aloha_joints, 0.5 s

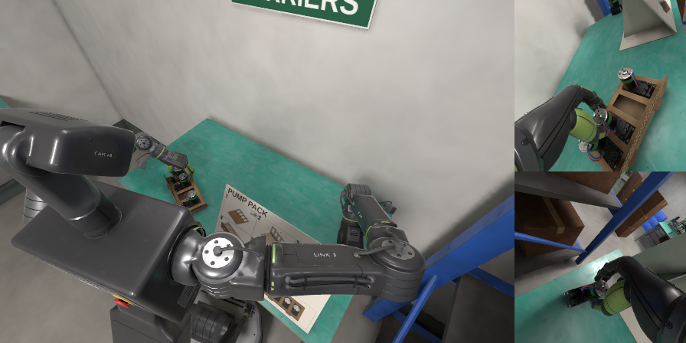R joints 87 75 -114 90 -87 99 4, 298 -503 877, 1 1 -100, -98 -18 -1, 31, tips 15 24 124, 24 69 126, 7 70 125, -10 40 66, -21 39 59. L joints 44 59 -58 104 91 -57 -40, 421 207 880, -4 -2 -100, -32 95 0, 28, tips 14 -25 124, 24 -68 126, 6 -67 125, -10 -43 56, -22 -42 51. Torso joints 465. Base. Camera -79 -357 1675, 60 25 -76, 33 -94 -5
[0.761, 1.035, -1.011, 1.813, 1.596, -0.992, -0.702, 0.29, 0.014, -0.025, 0.124, 0.024, -0.068, 0.126, 0.006, -0.067, 0.125, -0.010, -0.043, 0.056, -0.022, -0.042, 0.051, 1.510, 1.308, -1.987, 1.569, -1.527, 1.730, 0.071, 0.32, 0.015, 0.024, 0.124, 0.024, 0.069, 0.126, 0.007, 0.070, 0.125, -0.010, 0.040, 0.066, -0.021, 0.039, 0.059, 0.465, 0.000, 0.000, 0.000]

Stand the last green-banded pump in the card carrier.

[0.762, 1.035, -1.011, 1.813, 1.595, -0.994, -0.700, 0.41, 0.014, -0.020, 0.124, 0.024, -0.073, 0.125, 0.006, -0.074, 0.125, -0.010, -0.041, 0.062, -0.022, -0.039, 0.056, 1.509, 1.307, -1.986, 1.569, -1.527, 1.730, 0.072, 0.12, 0.016, 0.038, 0.121, 0.023, 0.061, 0.124, 0.006, 0.062, 0.123, -0.010, 0.040, 0.063, -0.021, 0.039, 0.057, 0.465, 0.000, 0.000, 0.000]
